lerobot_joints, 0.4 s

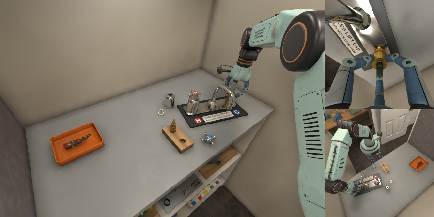R joints 45 34 69 9 69 25, 419 -413 68, 0 0 -100, 31 -95 0, 29, tips 0 -22 146, 19 11 146, -21 12 146. Torso joints 166. Base. Camera 122 237 490, 60 -48 -64, -59 -80 5
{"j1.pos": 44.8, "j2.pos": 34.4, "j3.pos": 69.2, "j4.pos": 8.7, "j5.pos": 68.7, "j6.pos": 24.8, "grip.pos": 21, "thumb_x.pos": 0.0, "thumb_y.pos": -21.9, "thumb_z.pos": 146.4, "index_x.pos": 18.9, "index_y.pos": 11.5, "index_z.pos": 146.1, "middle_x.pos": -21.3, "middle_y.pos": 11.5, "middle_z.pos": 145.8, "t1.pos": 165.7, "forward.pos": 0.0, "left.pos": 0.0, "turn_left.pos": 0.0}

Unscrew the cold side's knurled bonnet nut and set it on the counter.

{"j1.pos": 45.0, "j2.pos": 34.5, "j3.pos": 68.7, "j4.pos": 8.8, "j5.pos": 69.2, "j6.pos": -26.1, "grip.pos": 10, "thumb_x.pos": 0.0, "thumb_y.pos": 4.0, "thumb_z.pos": 133.2, "index_x.pos": -10.8, "index_y.pos": -6.0, "index_z.pos": 126.7, "middle_x.pos": 8.4, "middle_y.pos": -4.7, "middle_z.pos": 126.3, "t1.pos": 165.7, "forward.pos": 0.0, "left.pos": -0.1, "turn_left.pos": 0.0}
